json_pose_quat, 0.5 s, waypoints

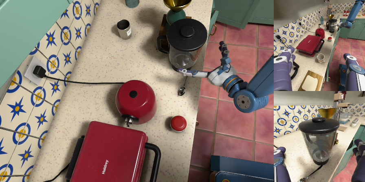R 531 -508 176, 62 -74 -26, -77 -64 0, 126, tips 0 -94 133, 12 92 134, -12 92 134. L 541 252 388, 32 -82 -47, -95 -29 -15, 126, tips 0 75 145, 12 -74 147, -12 -74 147. Camera 618 -92 821, 18 -36 -92, -98 -17 -12
{"right": {"position": [0.531, -0.508, 0.176], "rotation": [0.259, 0.717, -0.337, 0.552], "gripper": 0.126, "thumb": [0.000, -0.094, 0.133], "index": [0.012, 0.092, 0.134], "middle": [-0.012, 0.092, 0.134]}, "left": {"position": [0.541, 0.252, 0.388], "rotation": [0.255, 0.664, -0.540, 0.449], "gripper": 0.126, "thumb": [0.000, 0.075, 0.145], "index": [0.012, -0.074, 0.147], "middle": [-0.012, -0.074, 0.147]}}

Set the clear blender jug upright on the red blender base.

{"right": {"position": [0.548, -0.527, 0.161], "rotation": [0.259, 0.718, -0.337, 0.552], "thumb": [0.000, -0.086, 0.139], "index": [0.012, 0.086, 0.140], "middle": [-0.012, 0.086, 0.140]}, "left": {"position": [0.542, 0.252, 0.388], "rotation": [0.254, 0.664, -0.541, 0.450]}}
